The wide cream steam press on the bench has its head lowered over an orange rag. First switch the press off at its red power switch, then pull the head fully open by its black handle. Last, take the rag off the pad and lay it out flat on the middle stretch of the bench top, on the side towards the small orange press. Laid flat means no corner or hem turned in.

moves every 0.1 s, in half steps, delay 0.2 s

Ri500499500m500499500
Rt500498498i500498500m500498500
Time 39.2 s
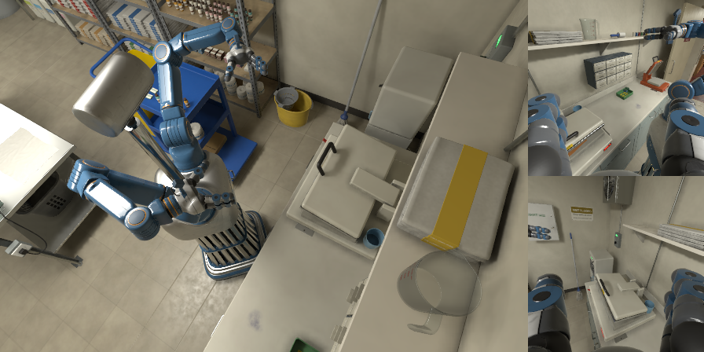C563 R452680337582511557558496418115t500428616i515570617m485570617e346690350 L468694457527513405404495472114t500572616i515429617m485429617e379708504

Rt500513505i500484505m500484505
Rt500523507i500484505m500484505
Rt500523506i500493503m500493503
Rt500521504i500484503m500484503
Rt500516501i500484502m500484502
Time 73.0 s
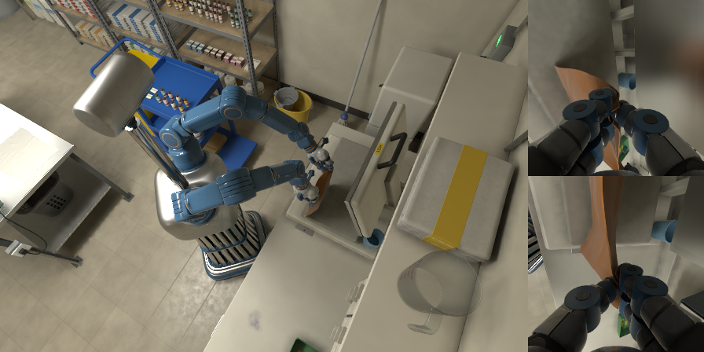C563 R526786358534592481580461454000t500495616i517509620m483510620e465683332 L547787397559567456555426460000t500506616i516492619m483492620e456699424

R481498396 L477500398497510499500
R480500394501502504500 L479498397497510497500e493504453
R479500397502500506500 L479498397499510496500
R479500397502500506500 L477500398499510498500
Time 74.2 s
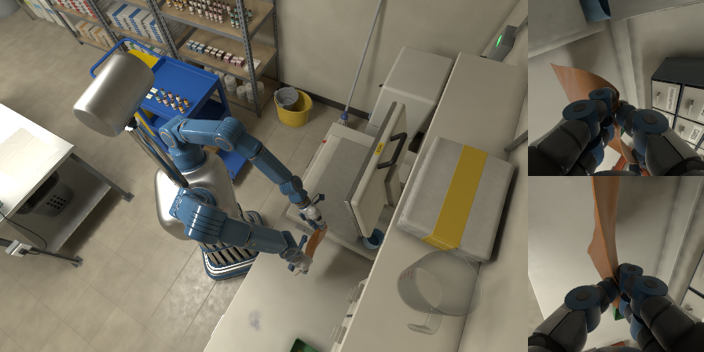C563 R512792290527595485582469453000t500495615i517509620m483510620e448681306 L533793330552565444544424453000t500506616i516492620m483492620e453709394

R475528422 L475528422501504502500
R475528422 L478528423500504500500e485544448
R475528420 L476526419500506500500e466548425
R474528418 L473526416500506500500e456554422
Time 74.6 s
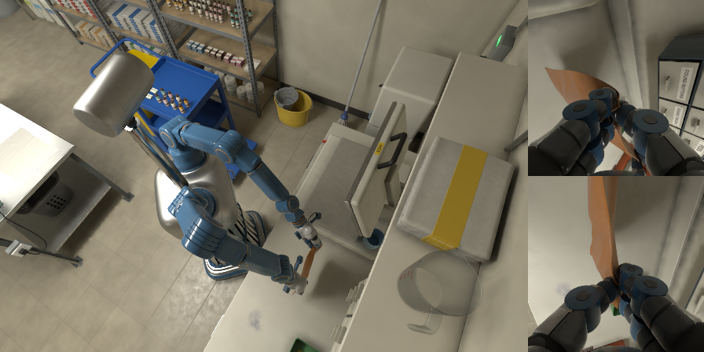C563 R507798273527595485583469453000t500495615i517509620m483510620e446686298 L528799313550566443543425450000t500506616i516492620m483492620e452718385

R472528419 L474528418501504502500e455564429
R473528422 L473528422501504502500
R471534432 L469534433501504502500
R465542445 L465542445
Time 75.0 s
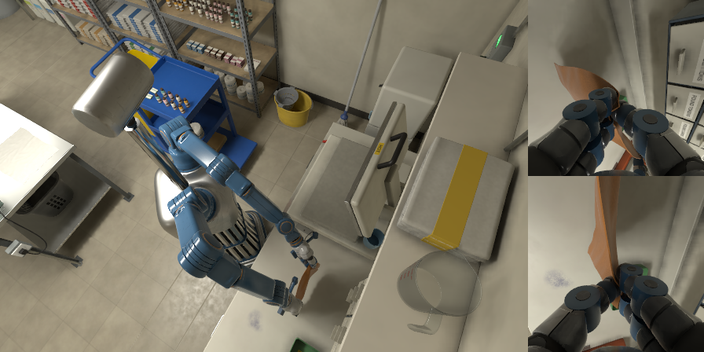C563 R502805255527595485583469453000t500495615i517509620m483510620e443694287 L522806295546567442542426448000t500506616i516492620m483492620e443731369

R458548473497500497500 L460548472503502501500
R453554500496500495500 L455554500505502502500
R453556517496500495500 L454554515506500504500
R454556521496500495500 L456556520507498506500
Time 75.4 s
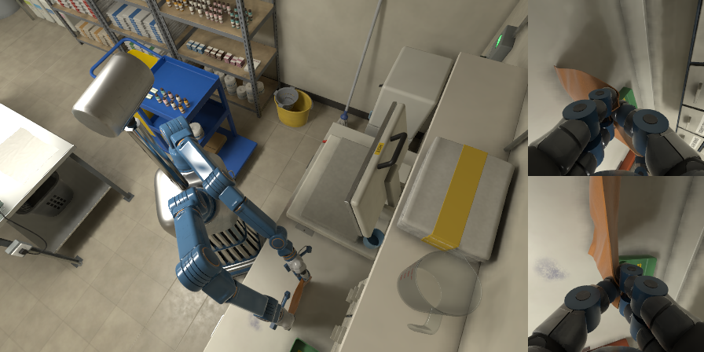C563 R492817251529594484582467453000t500495615i517509620m483509620e441699282 L513817290545569443542428445000t500506616i516492620m483492620e439739364

R456554520496500495500 L454556521507500506500
R453556517498502494500 L452560520507500506500
R453556517497500492500e539534503 L454556519506500504500
R452556520495500493500e539540501 L454554519506500504500
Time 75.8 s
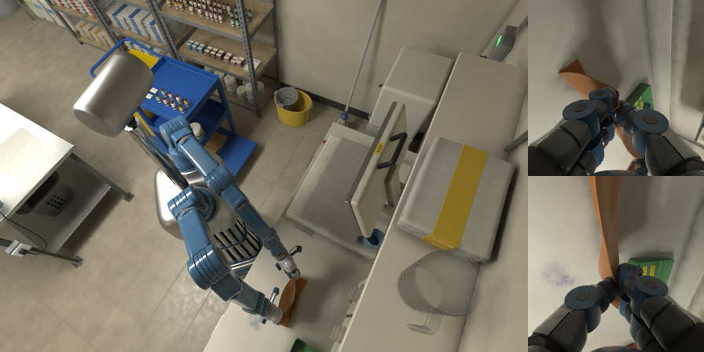C563 R484827254533593482580463454000t500495615i517509620m483510620e448704283 L504828294542573447545432442000t500506616i516492620m483492620e443738368

R454554521496500495500 L456550519506500504500
R453554517496500495500 L451554518507502506500
R451556516496500495500 L451556516507502506500
R451556518496500495500 L453554517507500506500
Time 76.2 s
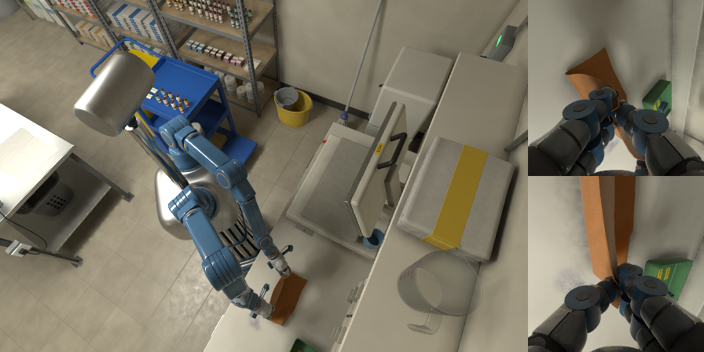C563 R474840258537591479579457455000t500495615i517509620m483509620e455714282 L494840298539577450547436439000t500506616i516492620m483492620e450743375

R456550519496500495500 L456552519506500504500
R458544520498500494500 L458546518504500505500
R458540518498500494500 L458540518503500503500
R459536517496500495500 L459534517503500503500
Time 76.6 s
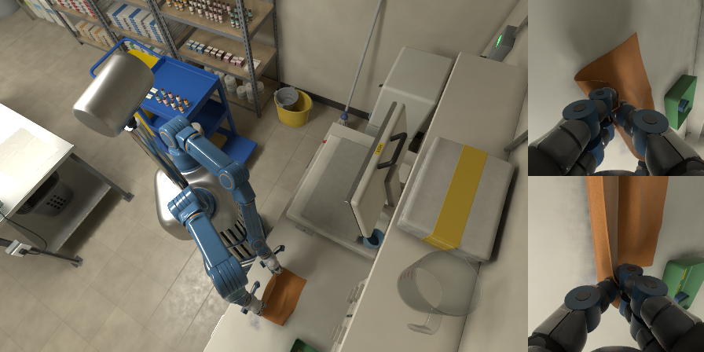C563 R463852263541588477577453456000t500495615i517509620m483509620e456727278 L483852302536581454550441436000t500506615i516492620m483492620e451749376

R461532516496500495500 L461532515503500503500
R465528515498500494500 L465528515
R466524512498500494500 L469524514503500501500
R472520510496500495500 L472520510
